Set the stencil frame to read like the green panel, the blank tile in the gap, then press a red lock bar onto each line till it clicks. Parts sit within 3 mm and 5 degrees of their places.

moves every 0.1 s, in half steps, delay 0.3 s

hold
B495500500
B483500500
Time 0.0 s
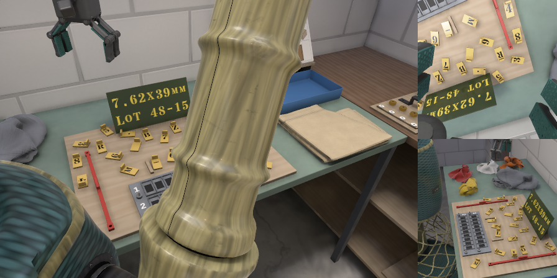C538 R431573419500600500402500520112e522493343

B472500500
B469500500
B478500500
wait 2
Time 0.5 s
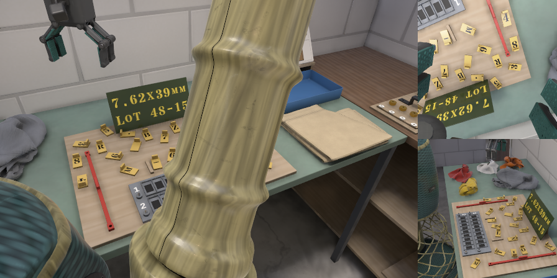C538 R430573410500600500402500520112e521493337

hold
hold
hold
hold
R506500501500494500460
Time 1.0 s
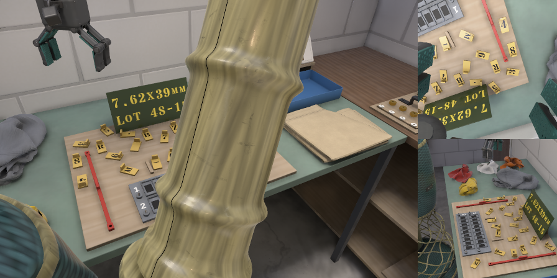C538 R429573407500600500402500520112e519493331

R516498500500486500460
R543500501500466500460
R571502505500444500460e582536510
R597500508500426500460e608554513
R613500508500412500460e620566507
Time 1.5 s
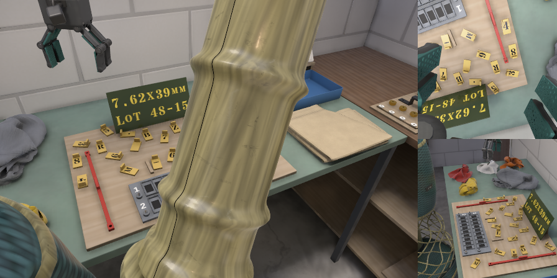C538 R431573407500600500401500512092e521493331

R618502507498406500465e619574503
R620504505499404498500e614578498
R616516506500406498500e605580493
R613532508500408498500e597582491
R613556508499408498500e593588490
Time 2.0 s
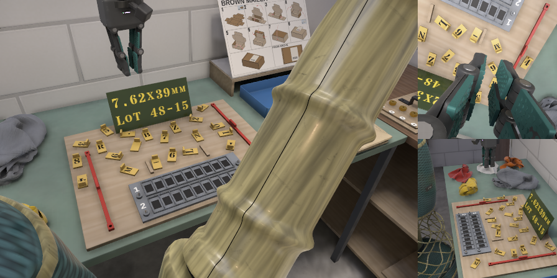C538 R460573409499600500422499438016e551509333

R614578506498408500500e590594486
R612588505498410500500e585598480
R608588504500412498500e576594476
R606586506500412498500e567588470
R604582505500414500500e560584466
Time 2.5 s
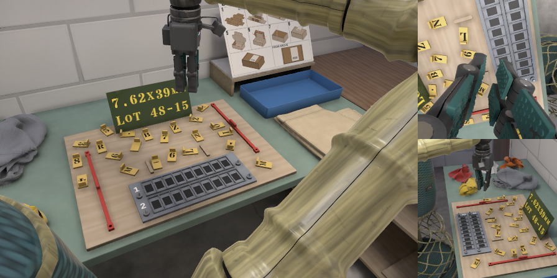C538 R493588411499600500499500400016e579533330

R604582505500416500500e552578464
R602584505500418498500e547572460
R596582505500420498500e540568463
R581586504500432498500
R563592503500448498500
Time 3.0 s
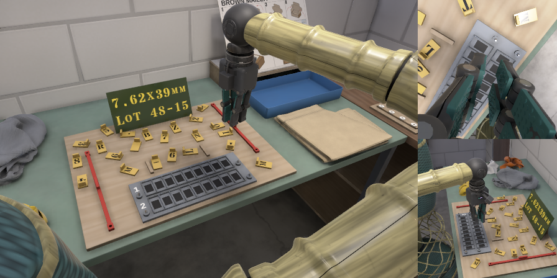C538 R522611413499600500573500431016e597558321

R535590501500468500500
R515582500500486500500e509536498
R502556500500496498500e505526503
R498530500
R496510499
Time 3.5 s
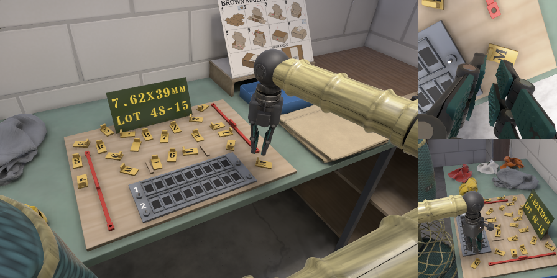C538 R540636414499600500596501474016e605573313

R498502500
hold
hold
hold
hold
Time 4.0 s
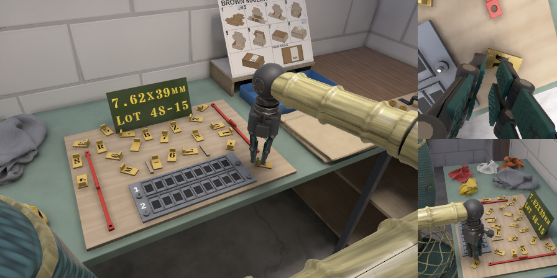C538 R540642414500600500597500474016e606577314

hold
R498498500
R496498499
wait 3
R499502498
R497506495
R497514495
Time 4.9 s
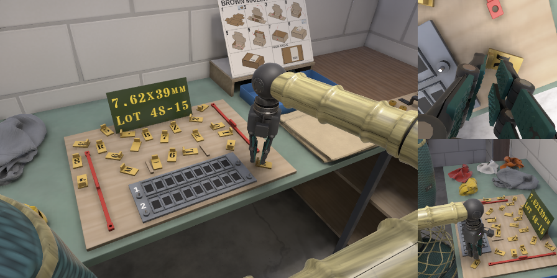C538 R540642414500600500597500474016e606576314

R499520496
R499524498
R498524500
R500516500
R500508500
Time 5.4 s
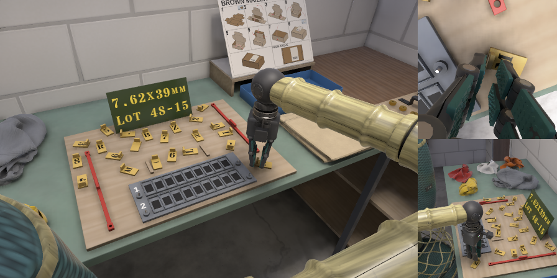C538 R539646412500600500597500474016e606577313

hold
hold
hold
R498498500500498500484
hold
R498500500500500500500
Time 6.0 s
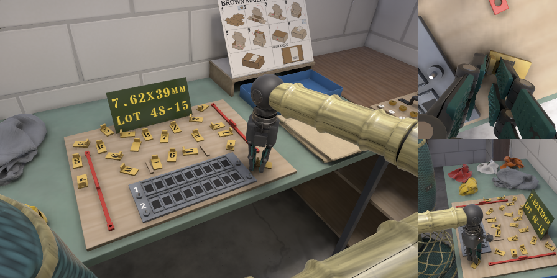C538 R539649413500600500597500474016e606578314

hold
R500496500
R500488500
R494474500500504500500
R483458502500512500500e494486507
R462458503500528500500e489484518
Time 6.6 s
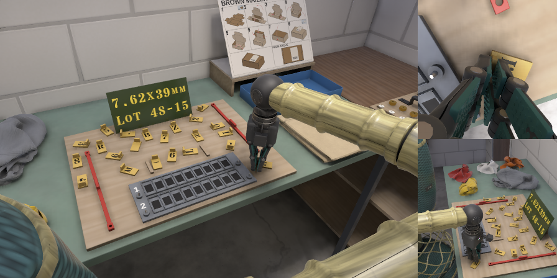C538 R539649412500600500597500475005e606578314

R433474506500550500500e481476536
R409488510500568500500e464450555
R396494511500576500500e443408562
R403498509500574500500e432388557
R424504508500560500500e443418546
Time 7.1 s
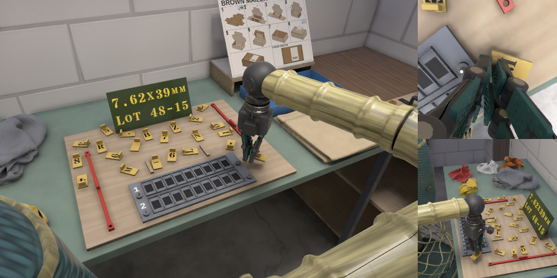C538 R531641413500600500589500454005e604574318

R451508504502540500500
R479510503502520500500
R492506500500508502500
hold
hold
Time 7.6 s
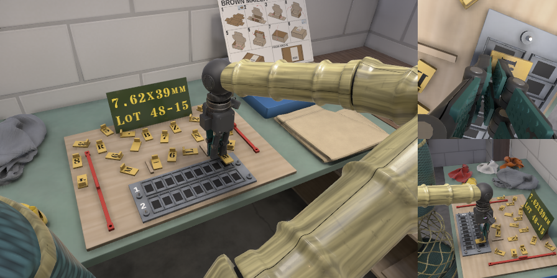C538 R509641415501600500548499412005e589553332

hold
hold
hold
R503502505
R506506508
R508508510
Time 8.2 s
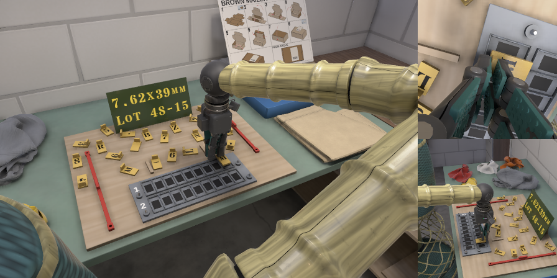C538 R508642415500600499544500410005e589553333

R510510511
R507510506
R502508500
R498506500
R498508500
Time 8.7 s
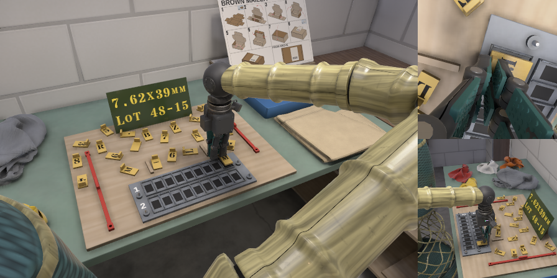C538 R510644418500600499545500410005e589554333

hold
R500504500
hold
hold
R500500500
hold
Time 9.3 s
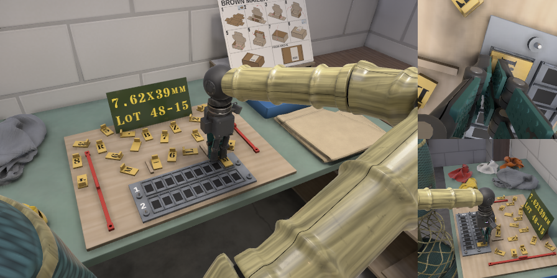C538 R510646418500600500545500410005e589555334

hold
hold
R498498500500500500510
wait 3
R500498500
R500492500
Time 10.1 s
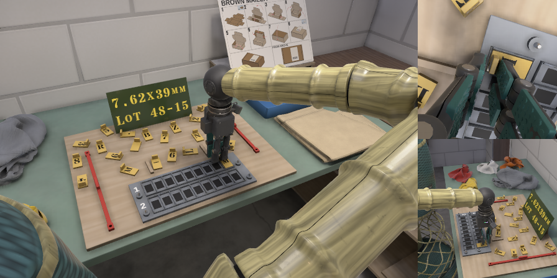C538 R510646418500600499545500410016e589554334

R494484499500498498500
R480472497500494498500
R456470493500486500500
R421480486500474500500e471484532
R391492481500464500500e456486551
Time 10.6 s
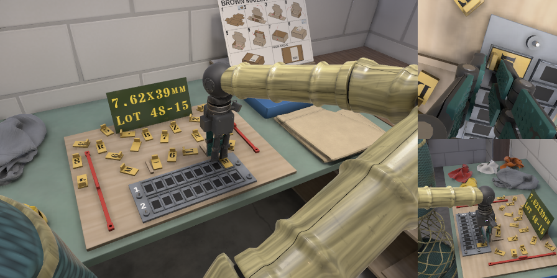C538 R509644417500600500546500411016e589553334

R370500476500458500500e443484564
R362498476500456500500e432484572
R360500475500454502500e426486574
R362502476500454502500e420488573
R364500474500456502500e414492571
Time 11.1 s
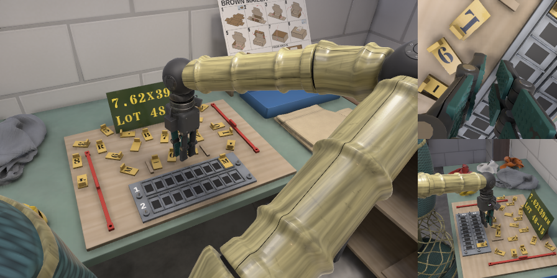C538 R482640412501600500570499429016e578548344

R374502475500460502500e416496565
R400506481500468502500e432502551
R433508487500478502500e452506535
R467508494500488502500
R488504499
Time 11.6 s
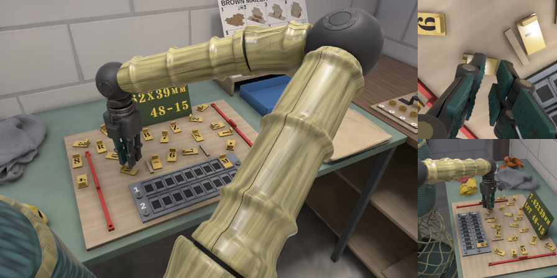C538 R447640405501600500593499463016e555545364

hold
R500500500
hold
hold
hold
hold
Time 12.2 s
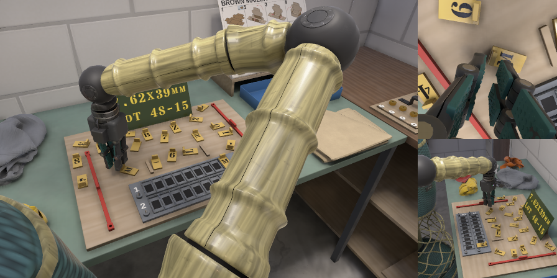C538 R440642404500600500595500470016e548546369

hold
R500500500
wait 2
R502504500
R502506499
R502514499
R502522499
R500528500
R500526500
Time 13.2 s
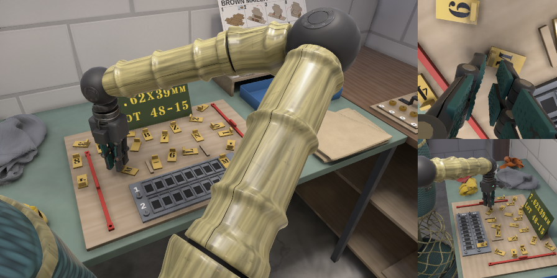C538 R440643404500600500595500470016e548546369

R500516500
R500508500
Re503508503
hold
hold
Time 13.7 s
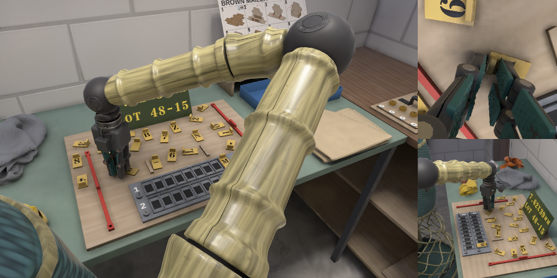C538 R441649404500600500595500470016e548548371

hold
R499500498500500500484
hold
R500500500
hold
R500498500
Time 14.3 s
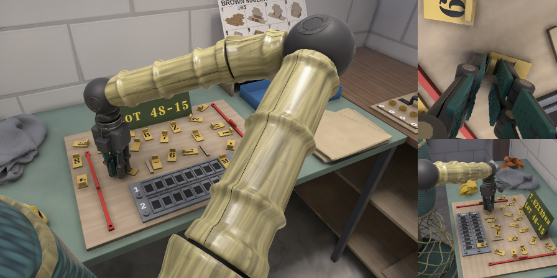C538 R441649404500600500595500470016e548549371

R500492500
R500486500
R508474502500504500500
R522464503500508500500
R550470506500518500500e542490465
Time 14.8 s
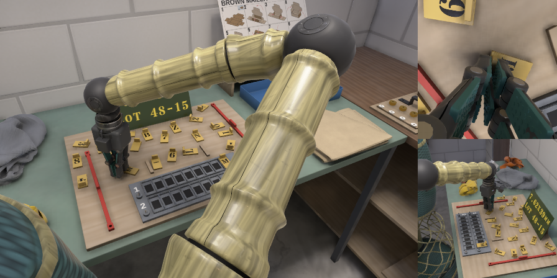C538 R441649404500600500595500470005e548549371

R580484510500530500500e563498454
R608496515500540500500e577502441
R622498516500546500500e581504432
R628498516500550498500e580506427
R628498518500550498500e574508428
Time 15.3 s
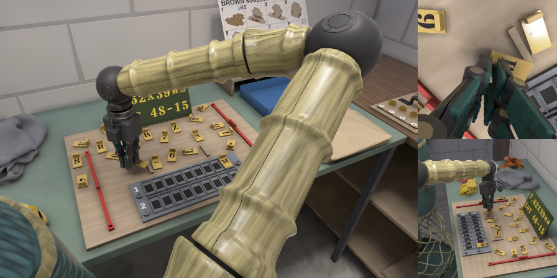C538 R451642406500600500590500457005e557546363

R623500519499546498500e565510432
R615500517499544498500e555510437
R590500512500536498500e541508451
R562500509500524498500e527506468
R532502506500512498500
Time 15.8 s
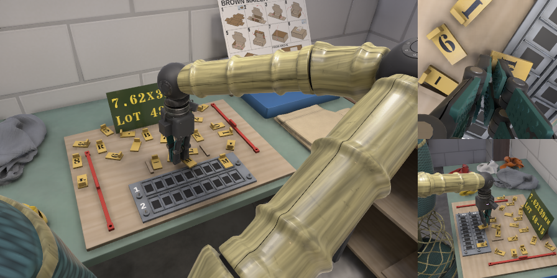C538 R486642410499600500562500421005e579549343

R512502503500504498500
hold
R498498500
hold
hold
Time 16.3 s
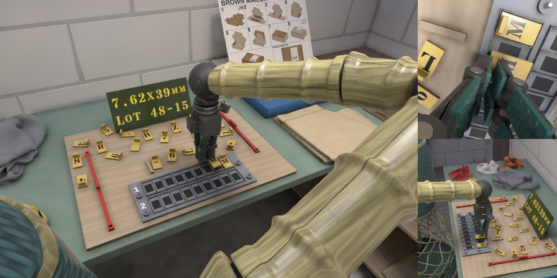C538 R501642413500600500545500411005e586550335

hold
R503504503
R507508506500502500500
R509510506
R511512507
R507512504
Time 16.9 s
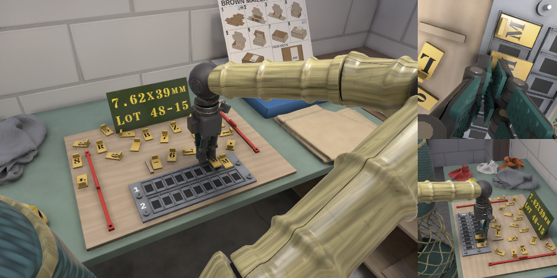C538 R502643413500600500545500411005e586550335

R501508502
R498506500
R498506500
R500506500
hold
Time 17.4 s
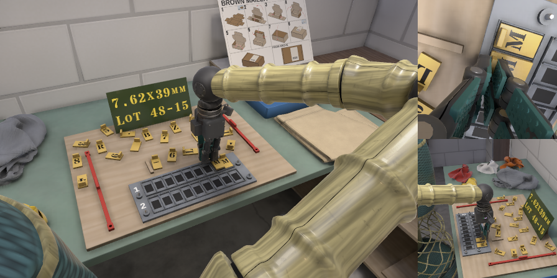C538 R503646414500600500544500410005e587552336

hold
hold
R498500500500500500510
hold
hold
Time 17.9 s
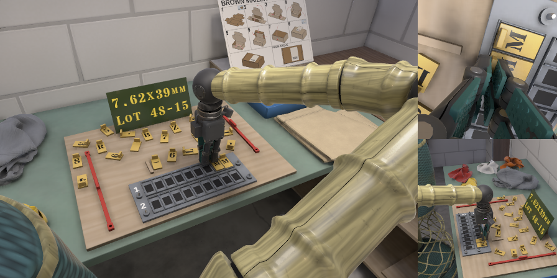C538 R503647414500600500544500410005e586552336

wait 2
R500494502
R500488502
R498478500e501496496
R492474500500506500500e499492498
R479482503500520500500e485486509
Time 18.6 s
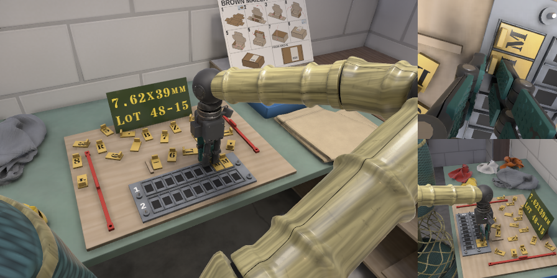C538 R503646414500600500544500410016e586552336

R459492506500538500500e471480524
R435498511500560500500e452470542
R418498514500576500500e435460554
R410500514500584500500e424456555
R408500514502588500500e418454554
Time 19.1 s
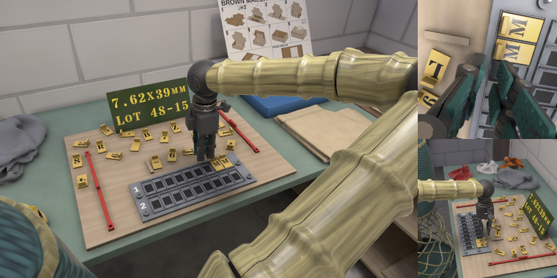C538 R499642415500600500530500404016e583549338

R405500515502590500500e413454552
R401500516500594500500e405454550
R401500516500594500500e401456543
R403498515502592500500e396454536
R406498513502592500500e393456533
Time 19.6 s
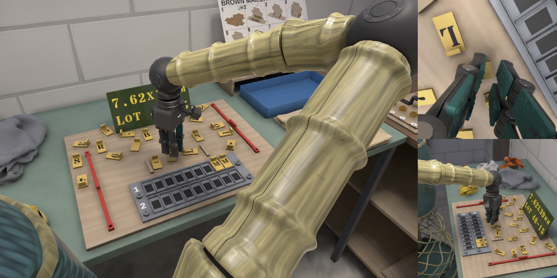C538 R474642419500600500452500412016e562536353

R406500513502590500500e390458528
R418500514501578502500e402466519
R435500511501564502500e421474511
R459498506502542500500e449484506
R481498503500520500500e477492502
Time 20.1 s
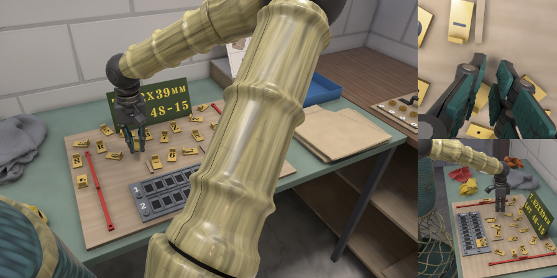C538 R448642423501600500402501482016e532524363

R494500500500508502500
hold
hold
hold
hold
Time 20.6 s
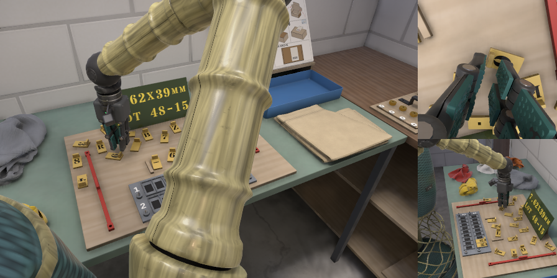C538 R437642425500600500401500517016e519520365

R500502502
R499506504
R499514504
R499520504
R500524502
R500524500
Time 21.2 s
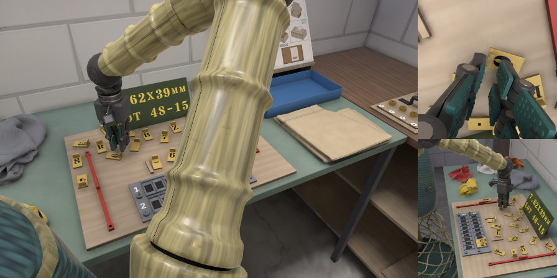C538 R437643425500600500401500517016e519520365

R500518500
R500508500
hold
hold
R498500500500500500484
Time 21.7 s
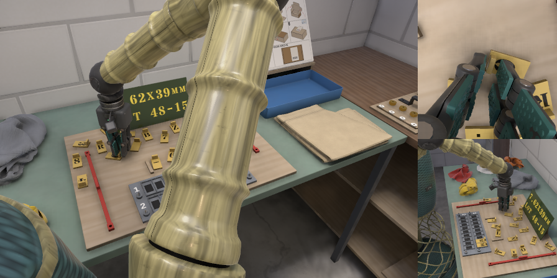C538 R437649426500600500401500517016e517523368

hold
hold
hold
hold
R500494500
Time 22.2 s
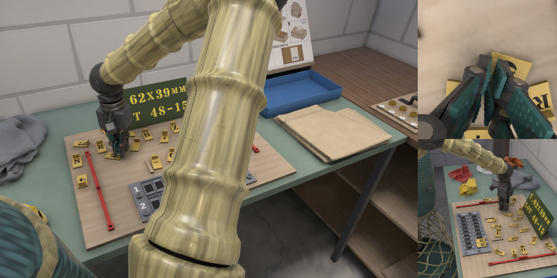C538 R437649426500600500401500517005e517523368

R502486500500498500500
R507472498500494500500e517494490
R514464495500484500500e531494485
R532472489500464500500e551504484
R549486486500444500500e572518485
R568494482498428500500e591530482
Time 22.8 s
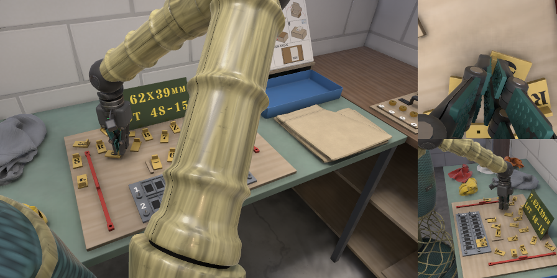C538 R438646425500600500401500515005e519522367

R578498478498414500500e602538478
R581500475500410500500e604542472
R582500475500408498500e601544468
R582500475499408498500e596544464
R582500477498408500500e590544461
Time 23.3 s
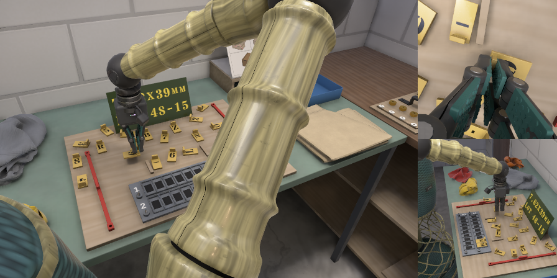C538 R453641421499600500409499458005e540527361

R580500477498408500500e586542454
R581500475499410498500e580542452
R578500476500412498500e577542449
R571500479500418500500e566538451
R557500486498436500500e549530461
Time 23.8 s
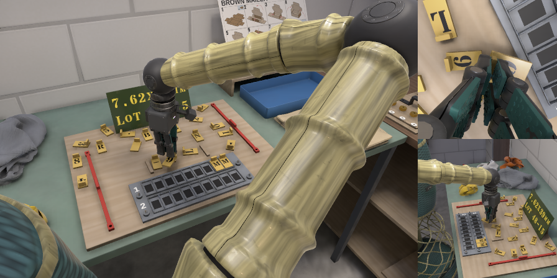C538 R476641415499600500475500403005e567539350

R538502489499456498500e534522473
R518502494500474498500e516512487
R507502498500490500500
hold
hold
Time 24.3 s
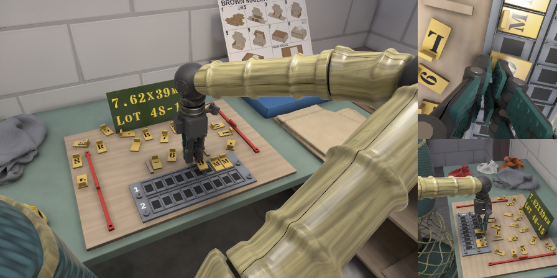C538 R493642410500600500540500408005e583549338

hold
hold
hold
R503502503
R509506504
R511510505500498500500
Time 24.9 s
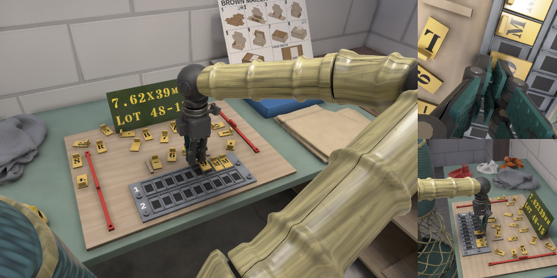C538 R494642409500600500544500410005e584550337

R511512505
R507512504
R501508502
R498506500
R498508500
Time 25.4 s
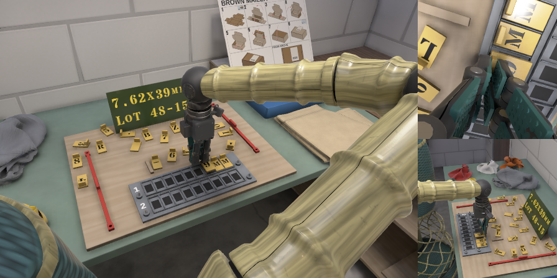C538 R497644411500600500545500411005e585551337

R500506500
R500504500
hold
hold
hold
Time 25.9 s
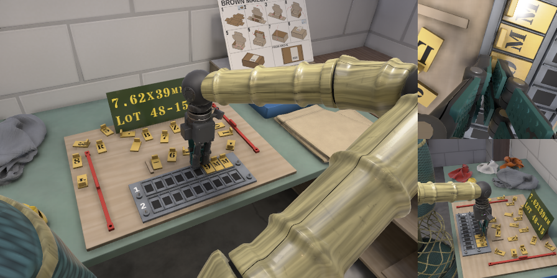C538 R497646411500600500545500411005e585552338

R498500500500500500510
hold
hold
hold
R500496500
R500490500
